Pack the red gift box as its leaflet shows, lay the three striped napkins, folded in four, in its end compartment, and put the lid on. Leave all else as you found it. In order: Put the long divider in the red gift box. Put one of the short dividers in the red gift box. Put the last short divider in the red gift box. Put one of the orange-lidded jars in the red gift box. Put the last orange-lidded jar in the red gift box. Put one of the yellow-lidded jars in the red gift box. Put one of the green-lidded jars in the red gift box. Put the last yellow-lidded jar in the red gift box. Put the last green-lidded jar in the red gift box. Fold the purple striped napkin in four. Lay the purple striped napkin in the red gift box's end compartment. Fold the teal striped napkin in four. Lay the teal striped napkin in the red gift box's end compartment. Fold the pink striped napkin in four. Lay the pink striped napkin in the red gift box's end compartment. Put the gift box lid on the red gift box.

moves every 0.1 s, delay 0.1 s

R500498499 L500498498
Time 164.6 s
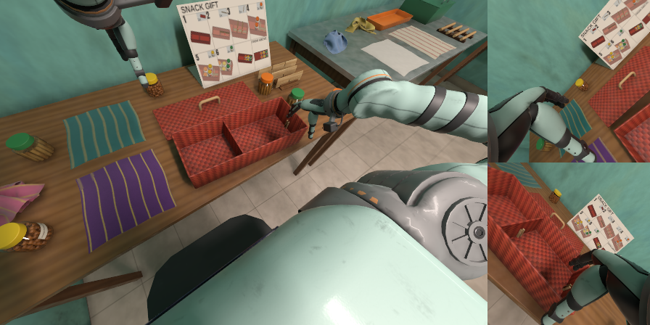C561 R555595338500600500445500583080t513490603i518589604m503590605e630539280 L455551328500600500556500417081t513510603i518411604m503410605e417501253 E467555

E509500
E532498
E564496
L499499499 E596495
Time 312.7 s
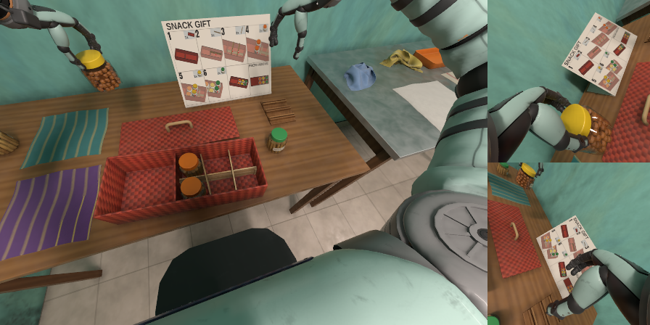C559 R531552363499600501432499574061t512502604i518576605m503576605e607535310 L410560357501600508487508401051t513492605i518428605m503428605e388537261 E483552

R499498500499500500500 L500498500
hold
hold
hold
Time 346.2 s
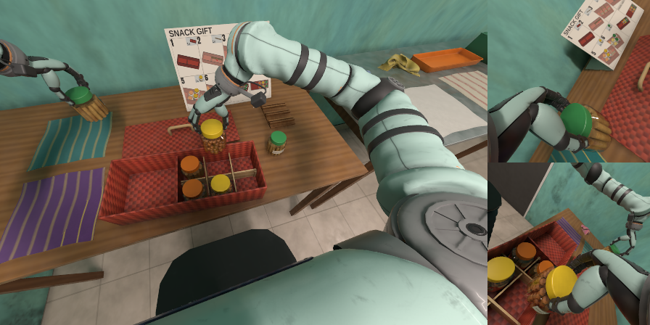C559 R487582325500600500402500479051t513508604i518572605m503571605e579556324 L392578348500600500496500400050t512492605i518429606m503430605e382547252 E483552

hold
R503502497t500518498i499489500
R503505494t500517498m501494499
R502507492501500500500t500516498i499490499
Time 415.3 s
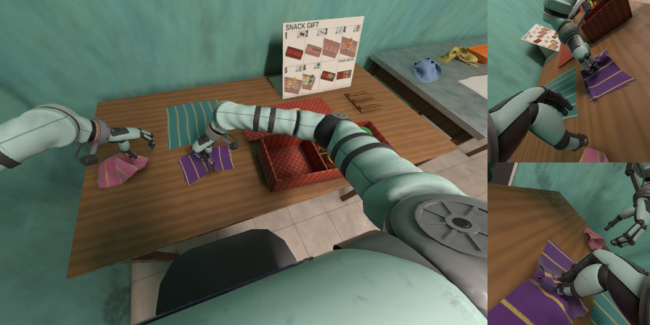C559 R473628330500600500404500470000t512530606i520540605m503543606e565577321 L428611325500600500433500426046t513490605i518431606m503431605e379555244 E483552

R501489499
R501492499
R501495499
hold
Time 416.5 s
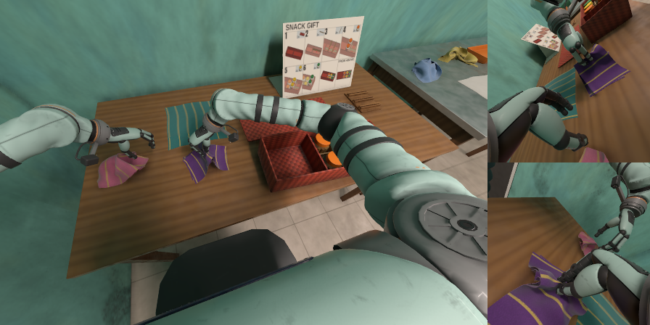C559 R473618330500600500404500470000t512530606i520540605m503543606e566572323 L428611325500600500433500426046t513490605i518431606m503431605e379555244 E483552

R501482499
R501482499
R501482500
R501482499
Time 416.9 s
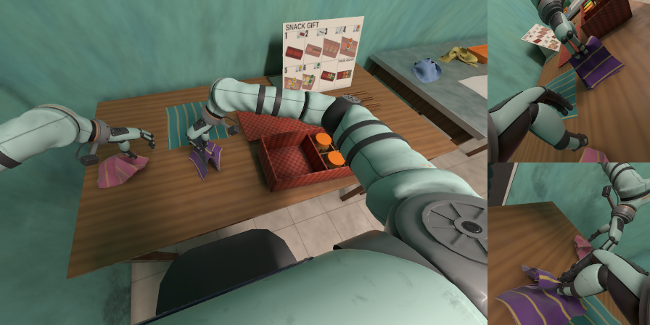C559 R473611330500600500404500470000t512530606i520540605m503543606e566568324 L428611325500600500433500426046t513490605i518431606m503431605e379555244 E483552

R501482499
R501483499
R501485499
R501487500
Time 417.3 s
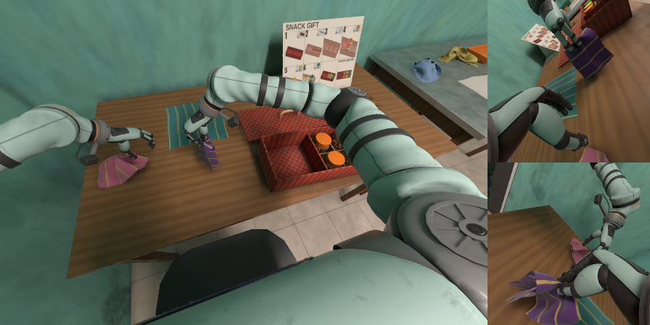C559 R473604330500600500404500470000t512530606i520540605m503543606e566563325 L428611325500600500433500426046t513490605i518431606m503431605e379555244 E483552

R501489499
R501491499
hold
hold
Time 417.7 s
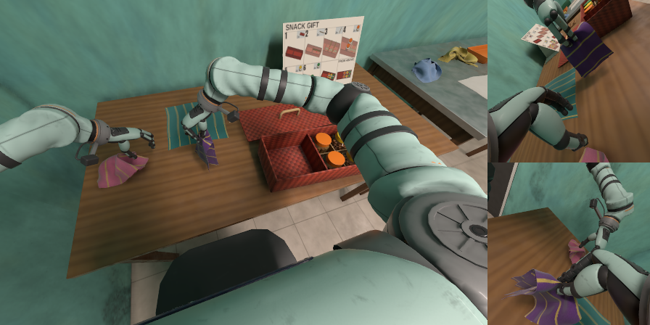C559 R473600330500600500404500470000t512530606i520540605m503543606e566561326 L428611325500600500433500426046t513490605i518431606m503431605e379555244 E483552

hold
hold
hold
hold
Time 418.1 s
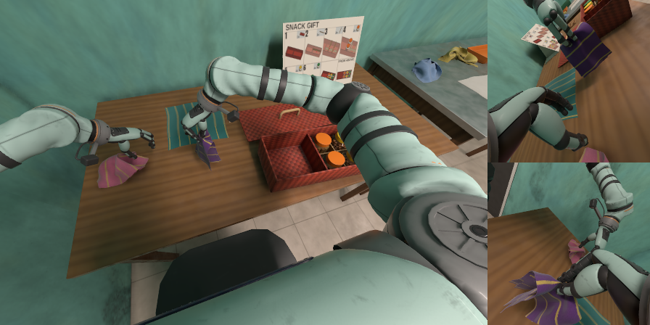C559 R473600330500600500404500470000t512530606i520540605m503543606e566561326 L428611325500600500433500426046t513490605i518431606m503431605e379555244 E483552

hold
hold
hold
hold
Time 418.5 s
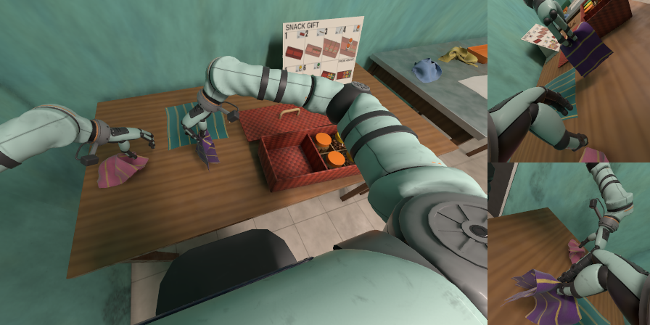C559 R473600330500600500404500470000t512530606i520540605m503543606e566561326 L428611325500600500433500426046t513490605i518431606m503431605e379555244 E483552

hold
hold
hold
hold
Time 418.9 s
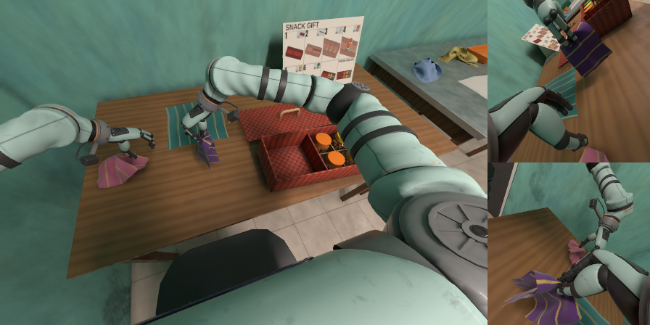C559 R473600330500600500404500470000t512530606i520540605m503543606e566561326 L428611325500600500433500426046t513490605i518431606m503431605e379555244 E483552

hold
hold
hold
hold
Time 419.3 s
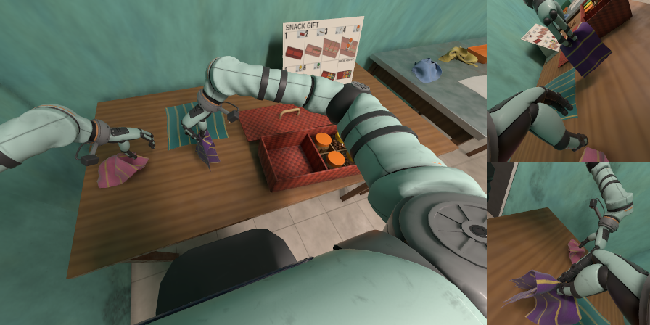C559 R473600330500600500404500470000t512530606i520540605m503543606e566561326 L428611325500600500433500426046t513490605i518431606m503431605e379555244 E483552

hold
R504495499
R507491498
R509488498500501500500
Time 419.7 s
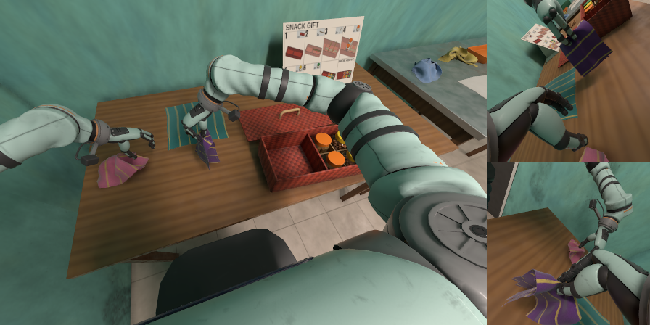C559 R474599330500600500404500470000t512530606i520540605m503543606e567560326 L428611325500600500433500426046t513490605i518431606m503431605e379555244 E483552

R510487498 L501498499
R512486498499501500500
R514485499
R515483498500501500500
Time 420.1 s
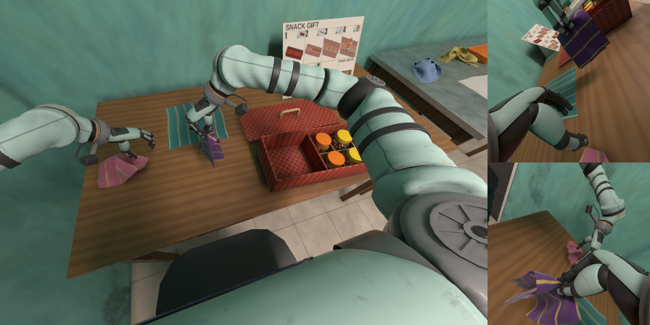C559 R479593330500600500404500472000t512530606i520540605m503543606e571557326 L428611325500600500433500426046t513490605i518431606m503431605e379555244 E483552

R515482497500502500500
R517480497500502500500
R519479497500502500500
R521481497499502499500
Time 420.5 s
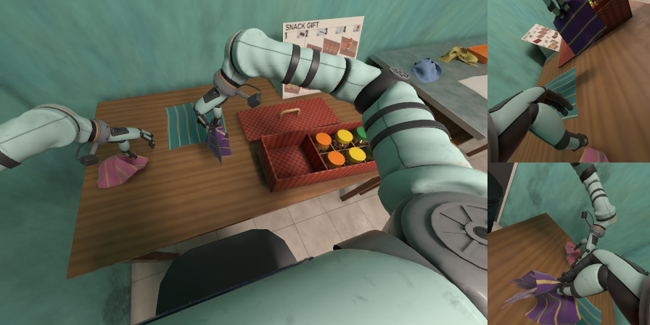C559 R486585329499600500403500475000t512530606i520540605m502543606e578552325 L428611325500600500433500426046t513490605i518431606m503431605e379555244 E483552

R523484497500503499500
R525487496500504500500
R527491494499504500500
R528494494499504500500
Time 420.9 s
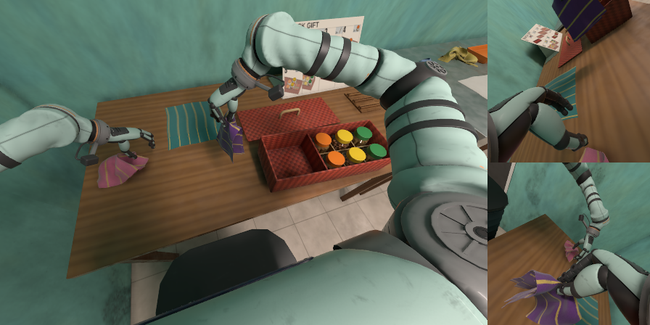C559 R496579328500600500402500480000t512530606i520540605m502543606e588547322 L428611325500600500433500426046t513490605i518431606m503431605e379555244 E483552

R528495494500504500500
R528496494500505499500
R528496494500505499500
R528496494499504500500
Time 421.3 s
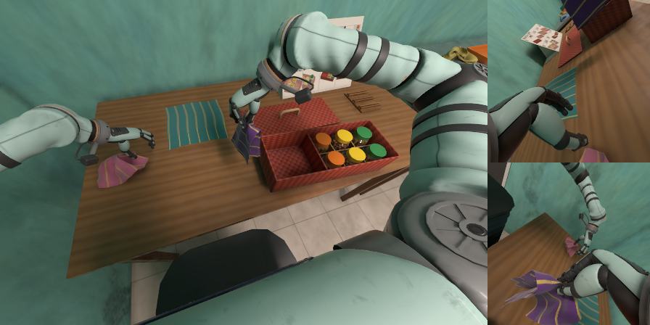C559 R509578326500600500401500487000t512530606i520540605m502543606e600544316 L428611325500600500433500426046t513490605i518431606m503431605e378555244 E483552

R527496495499504500500
R527496495500504499500
R528496496500504499500
R528497498500503500500
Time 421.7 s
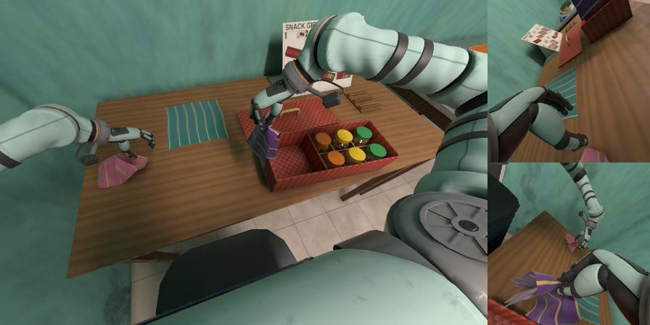C559 R521577324500600500400500494000t512530606i520540605m502543606e612540307 L428611325500600500433500426046t513490605i518431606m503431605e378555244 E483552

R528498500500502500500
R528499502
R527500504
R527500505
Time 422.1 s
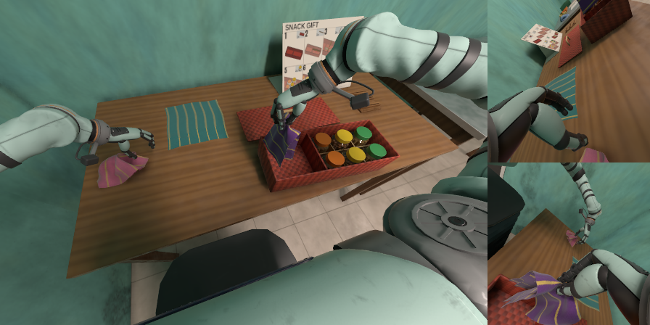C559 R533576325499600500400499497000t512530606i520540605m502543606e621535296 L428611325500600500433500426046t513490605i518431606m503431605e378555245 E483552

R528499505
R527499505
R527500505
R527501505
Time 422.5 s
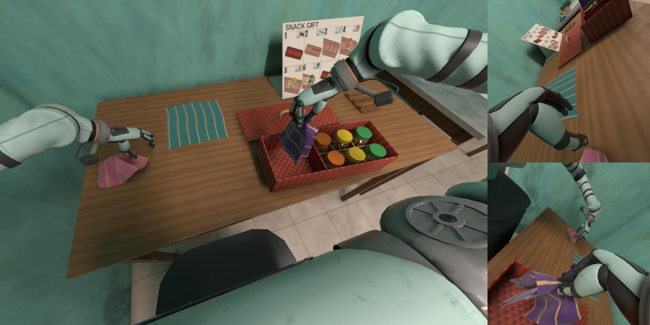C559 R545577328499600500400499497000t512530606i520540605m502543606e625529287 L428611325500600500433500426046t513490605i518431606m503431605e378555245 E483552

R527502505
R525507504
R522513504
R516519503
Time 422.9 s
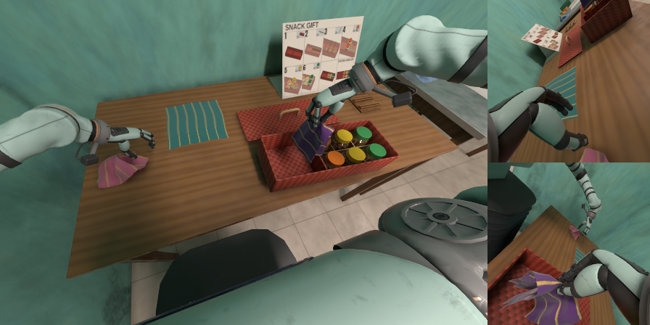C559 R557580331499600500400499497000t512530606i520540605m502543606e627524280 L428611325500600500433500426046t513490605i518431606m503431605e378555245 E483552

R511522501
R508522500
R507521500
R507518500
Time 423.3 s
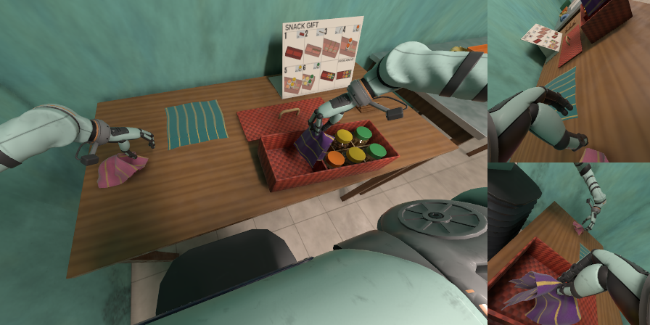C559 R562590332500600500400500497000t512530606i520540605m502543606e627525280 L428611325500600500433500426046t513490605i518431606m503431605e378555245 E483552

R507516500
R507514500
R506512500
R505510500
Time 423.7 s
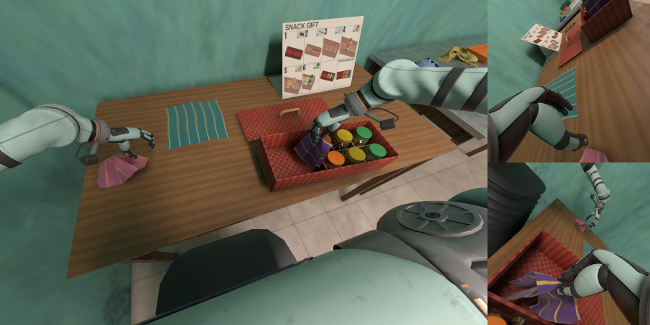C559 R565598333500600500400500497000t512530606i520540605m502543606e628527281 L428611325500600500433500426046t513490605i518431606m503431605e378555245 E483552

R505508500
R504506500
R503504499
R501501499
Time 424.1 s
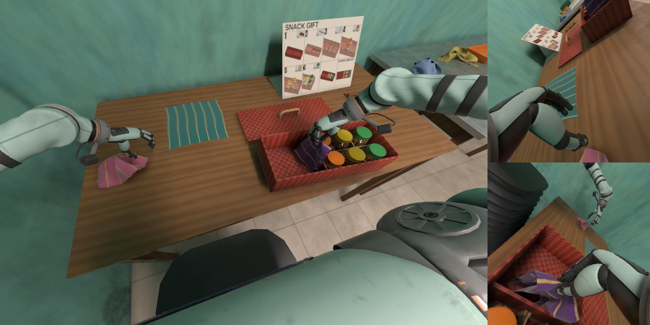C559 R567602333500600500400500497000t512530606i520540605m502543606e628529281 L428611325500600500433500426046t513490605i518431606m503431605e378555245 E483552

R500499499
hold
hold
hold
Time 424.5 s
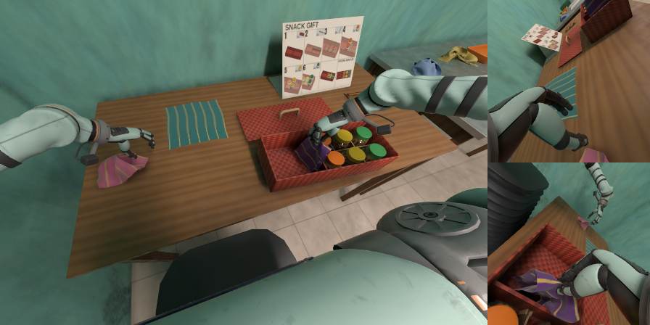C559 R567602333500600500400500497000t512530606i520540605m502543606e628529281 L428611325500600500433500426046t513490605i518431606m503431605e378555245 E483552

hold
R499498499
hold
hold
hold
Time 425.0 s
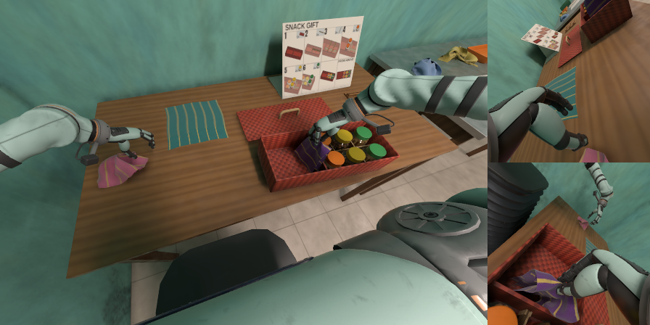C559 R567602333500600500400500497000t512530606i520540605m502543606e628529281 L428611325500600500433500426046t513490605i518431606m503431605e378555245 E483552

hold
R499501498500501500500
R498504498
R497507498
R495508498
R493508497
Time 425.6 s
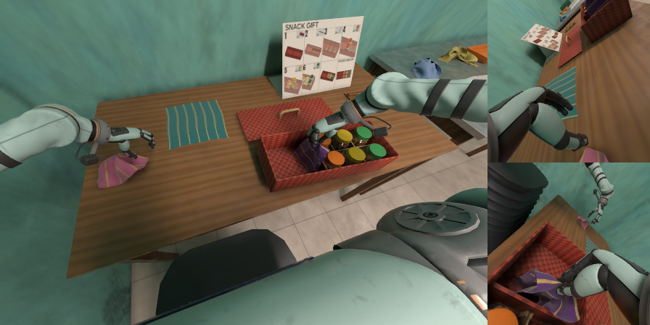C559 R566605333500600500400500498000t512530606i520540605m502543606e628531282 L428611325500600500433500426046t513490605i518431606m503431605e378555245 E483552

R493508497500500501500
R492507497
R490507496500499501500
R490507496500499501500e498507507
